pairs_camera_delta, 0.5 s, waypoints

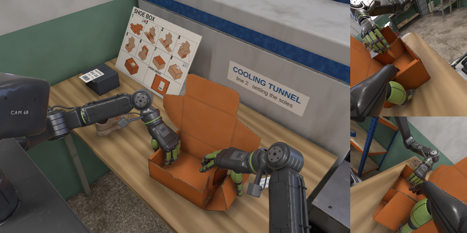R 130 182 815, -14 67 73, -80 -52 32, 96, tips 15 -16 122, 21 105 124, 4 106 125, -13 108 122, -28 104 102. L -39 150 955, -3 80 60, -76 -40 51, 3, tips 18 -37 124, 20 -56 125, 4 -55 124, -12 -54 121, -28 -55 109. Base. Camera 770, 0 -74 -67

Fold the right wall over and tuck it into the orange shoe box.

R: position x=-24 y=-43 z=-13 rotation rx=+10.6 ry=-9.5 rz=+10.6 grip=-1 thumb thumb_x=+0 thumb_y=+12 thumb_z=+3 index index_x=+0 index_y=+1 index_z=-1 middle middle_x=+0 middle_y=+0 middle_z=+0 ring ring_x=+0 ring_y=+0 ring_z=+0 little little_x=+0 little_y=+0 little_z=+0 | L: position x=+0 y=+7 z=+6 rotation rx=-0.3 ry=-0.6 rz=+0.6 grip=-3 thumb thumb_x=+1 thumb_y=-27 thumb_z=-12 index index_x=+0 index_y=+13 index_z=-5 middle middle_x=+0 middle_y=+4 middle_z=-2 ring ring_x=+0 ring_y=+1 ring_z=+0 little little_x=+0 little_y=-1 little_z=+0 | base forward=+0 left=+0 turn_left=+0.0
